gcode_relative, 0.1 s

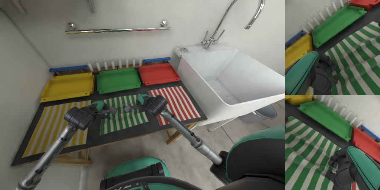R 429 -95 13, 2 10 -99, 100 -1 2, 14, tips 16 35 122, 23 64 124, 6 64 123, -10 40 62, -21 39 56. L 433 98 13, 1 -9 -100, -100 1 -1, 13, tips 16 -36 122, 23 -64 124, 6 -64 123, -10 -40 62, -21 -40 56. Base. Head -14 42. Camera 156 -20 500, 59 -18 -79, -24 -97 4

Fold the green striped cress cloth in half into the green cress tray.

T1 G91 G1 X0.0 Y0.0 Z0.0 A0.0 B0.0 C0.0 S35.7
T1 M100 (thumb) 0.0 -1.5 0.2
T1 M100 (index) -0.2 1.1 0.1
T1 M100 (middle) -0.1 1.7 0.4
T2 G91 G1 X0.0 Y0.0 Z0.0 A0.0 B0.0 C0.0 S37.3
T2 M100 (thumb) -0.3 2.1 0.6
T2 M100 (middle) 0.0 -1.6 0.2
T2 M100 (little) -0.6 0.2 1.4
